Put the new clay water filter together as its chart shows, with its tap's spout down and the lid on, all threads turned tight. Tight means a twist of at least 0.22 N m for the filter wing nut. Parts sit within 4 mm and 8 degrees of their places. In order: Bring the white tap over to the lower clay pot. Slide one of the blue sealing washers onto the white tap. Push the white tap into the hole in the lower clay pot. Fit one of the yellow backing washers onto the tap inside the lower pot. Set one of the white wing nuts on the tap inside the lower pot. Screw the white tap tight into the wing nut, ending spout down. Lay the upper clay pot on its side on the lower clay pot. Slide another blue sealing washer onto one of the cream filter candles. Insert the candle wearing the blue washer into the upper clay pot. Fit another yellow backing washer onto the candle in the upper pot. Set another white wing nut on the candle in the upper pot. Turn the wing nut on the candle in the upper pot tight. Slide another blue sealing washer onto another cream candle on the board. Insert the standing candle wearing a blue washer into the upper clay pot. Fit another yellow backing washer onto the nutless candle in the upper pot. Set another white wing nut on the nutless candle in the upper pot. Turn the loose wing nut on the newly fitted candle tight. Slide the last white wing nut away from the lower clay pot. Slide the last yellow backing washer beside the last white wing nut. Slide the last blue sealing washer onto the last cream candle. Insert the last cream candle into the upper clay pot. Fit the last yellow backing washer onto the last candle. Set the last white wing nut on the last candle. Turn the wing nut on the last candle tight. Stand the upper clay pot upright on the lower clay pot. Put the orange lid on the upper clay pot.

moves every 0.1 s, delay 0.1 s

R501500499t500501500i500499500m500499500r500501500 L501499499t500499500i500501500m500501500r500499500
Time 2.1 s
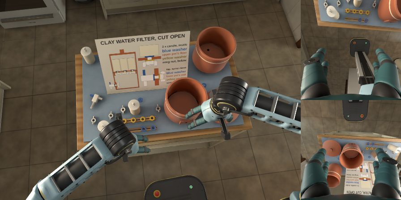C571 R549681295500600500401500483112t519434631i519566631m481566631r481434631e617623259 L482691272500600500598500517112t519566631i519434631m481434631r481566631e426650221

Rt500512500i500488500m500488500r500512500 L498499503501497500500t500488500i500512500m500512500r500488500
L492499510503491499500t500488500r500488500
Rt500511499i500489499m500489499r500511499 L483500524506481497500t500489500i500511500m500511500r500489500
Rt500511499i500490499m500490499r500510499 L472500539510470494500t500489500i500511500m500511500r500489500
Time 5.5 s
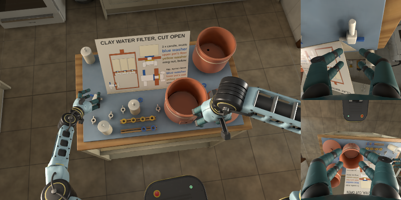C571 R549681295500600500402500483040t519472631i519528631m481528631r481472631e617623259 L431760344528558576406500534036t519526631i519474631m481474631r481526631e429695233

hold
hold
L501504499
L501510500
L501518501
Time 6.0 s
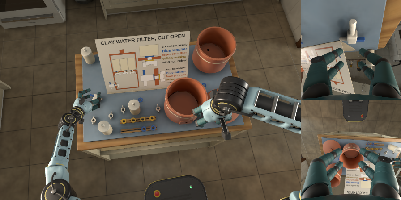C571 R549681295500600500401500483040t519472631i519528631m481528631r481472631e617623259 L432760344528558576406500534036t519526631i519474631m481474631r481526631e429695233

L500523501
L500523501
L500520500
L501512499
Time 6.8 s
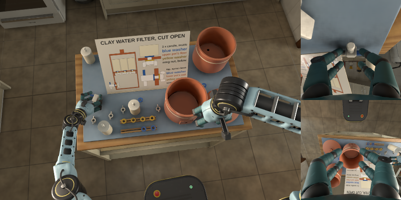C571 R549681295500600500402500483040t519472631i519528631m481528631r481472631e617623259 L431770345528558576406500534036t519526631i519474631m481474631r481526631e434703237

hold
Lt500494500i500505500m500505500r500495500
hold
Lt500494500i500505500m500505500r500495500
Lt500494500i500505500m500505500r500495500
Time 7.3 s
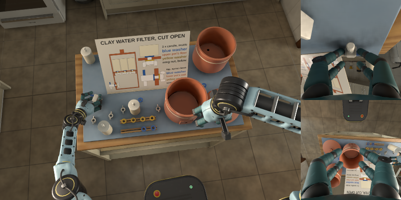C571 R549681295500600500401500483040t519472631i519528631m481528631r481472631e617623259 L431770345528558576406500534027t519521631i519478631m481478631r481522631e434703237

Lt500494500i500505500m500505500r500495500
Lt500494500i500505500m500505500r500495500
Lt500500499i500500499m500505500r500495500
Lt500501499i500500499m500505500r500495500
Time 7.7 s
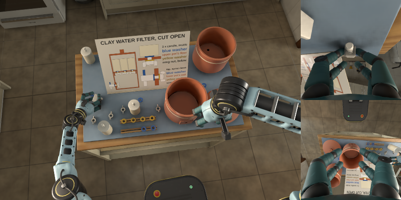C571 R549681295500600500402500483040t519472631i519528631m481528631r481472631e617623259 L431770345528558576406500534021t519517632i519480632m481483631r481517631e434703237

Lm500505500r500495500
Lm500505500r500495500
Lm500505500r500495500
Lm500505500r500495500
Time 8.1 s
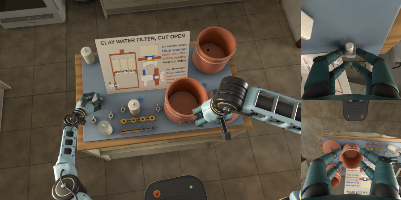C571 R549681295500600500401500483040t519472631i519528631m481528631r481472631e617623259 L431770345528558576406500534023t519518631i519479631m481489631r481511631e434703237

Lm500505500r500495500
Lt500499500i500501500m500501500r500499500
Lt500490496i500515495m500513493r500487493
Lt500482492i500528488m500525484r500475484
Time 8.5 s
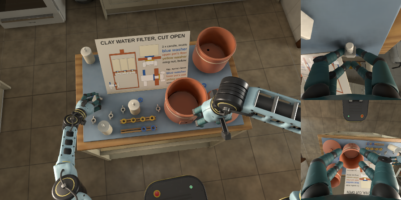C571 R549681295500600500402500483040t519472631i519528631m481528631r481472631e617623259 L431770345528558576406500534022t519518631i519480631m481493631r481507631e434703237

Lt500477489i500535481m500531477r500469477
Lm500530478
L502498499
L502497499
L501493499
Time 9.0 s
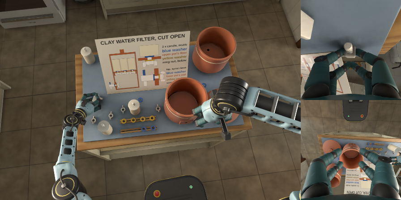C571 R549681295500600500401500483040t519472631i519528631m481528631r481472631e617623259 L431770345528558576406500534018t519515630i519482631m481495630r481505630e434703237

L501487499
L501478499
L502469498
L501464498
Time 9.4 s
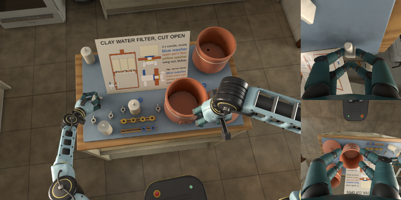C571 R549681295500600500401500483040t519472631i519528631m481528631r481472631e617623259 L431766345528558576406500534018t519515630i519482631m481495630r481505630e433701236

L502467498
L502476499
L502486499
hold
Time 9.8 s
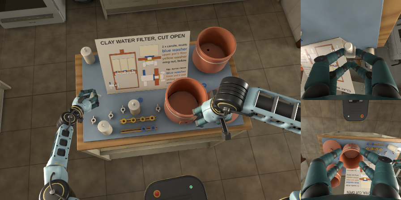C571 R549681295500600500401500483040t519472631i519528631m481528631r481472631e617623259 L431756345528558576406500534018t519515630i519482631m481495630r481505630e428694233

hold
hold
L501499499501500500500
B503505499
L501499499 B508515497
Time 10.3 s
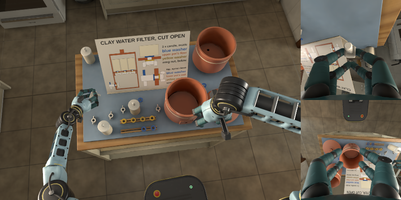C571 R549681295500600500402500483040t519472631i519528631m481528631r481472631e617623259 L431756345528558576406500534018t519515630i519482631m481495630r481505630e428693233

B515526495
B521536494
B526545493
B529552492
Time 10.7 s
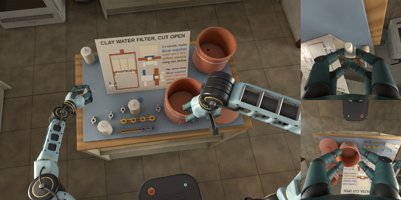C571 R539681300500600500401500484040t519472631i519528631m481528631r481472631e608623262 L421755351529558576407500536018t519515630i519482631m481495630r481505630e419693238

B532556490
B533558490
B534559490
Lt500479490i500534480 B532557490
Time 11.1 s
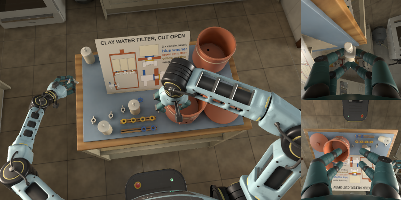C571 R516681309500600500401500487040t519472631i519528631m481528631r481472631e585623269 L400756364531558575407500538018t519515630i519482631m481495630r481505630e395693250

B530553491
B527547492
R504499497 B523539494
B517530495
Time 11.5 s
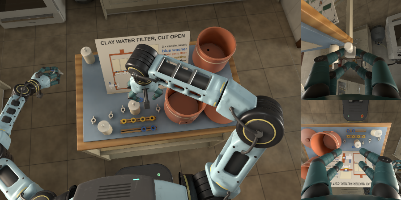C571 R495681318501600500401500489040t519472631i519528631m481528631r481472631e563623277 L381756376533558575409500540018t519515630i519482630m481495630r481505630e372693263

B510519497
hold
hold
hold
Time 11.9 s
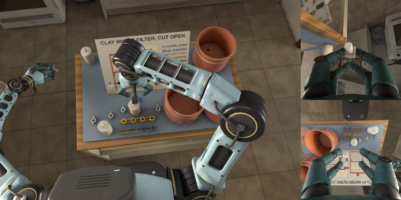C571 R489681321500600500400500490040t519472631i519528631m481528631r481472631e555623280 L375756380534558574409500541018t519515630i519482630m481495630r481505630e363693268

hold
hold
hold
hold
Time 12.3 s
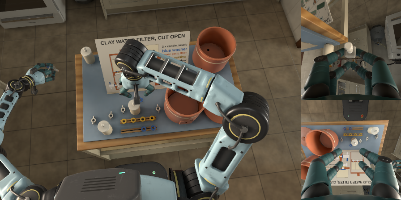C571 R490681321500600500400500490040t519472631i519528631m481528631r481472631e555623280 L376756379534558574409500541018t519515630i519482630m481495630r481505630e364693268

hold
hold
hold
hold
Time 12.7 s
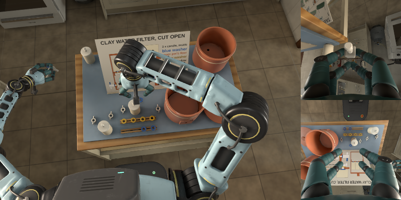C571 R490681321500600500400500490040t519472631i519528631m481528631r481472631e555623280 L375756379533558574409500541018t519515630i519482630m481495630r481505630e364693268

hold
hold
Le502511498
Le502516496
